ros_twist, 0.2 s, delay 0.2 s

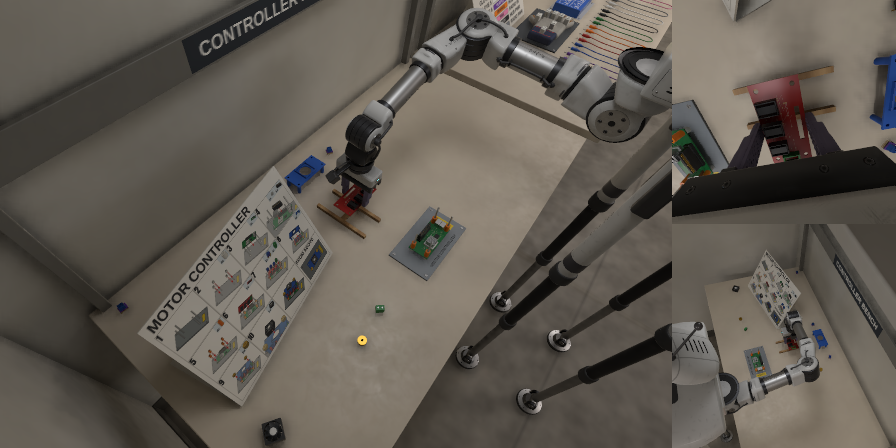R 658 358 79, 2 1 -100, 100 1 2, 57. Base. Camera 302 909 900, 34 -45 -83, -78 -63 2

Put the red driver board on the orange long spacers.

twist: {linear: {x: -0.228, y: -0.055, z: 0.065}, angular: {x: 0.00, y: 0.00, z: 0.00}}
gripper: {position: 0.047}
cmd_vel: {linear: {x: 0.000, y: 0.000}, angular: {z: 0.00}}
